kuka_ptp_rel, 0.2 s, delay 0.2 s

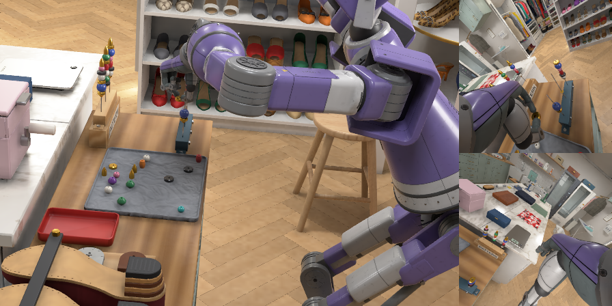R joints 150 58 -68 88 -96 103 -152, 517 -323 420, 0 0 -100, 100 0 0, 96, tips 15 -12 123, 21 106 124, 4 106 125, -13 107 122. L joints 131 33 -95 110 75 -55 38, 514 -22 151, 2 -2 -100, -69 72 -2, 6, tips 18 -31 107, 18 -60 108, 6 -45 64, -10 -42 57. Torso joints 347. Base. Camera 343 1640 879, 2 -89 -46, -99 -7 9

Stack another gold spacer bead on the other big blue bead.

L: PTP_REL {A1 -0.08, A2 -2.51, A3 0.31, A4 -0.87, A5 -1.07, A6 -0.93, A7 2.35}
L: GRIP(0.0)
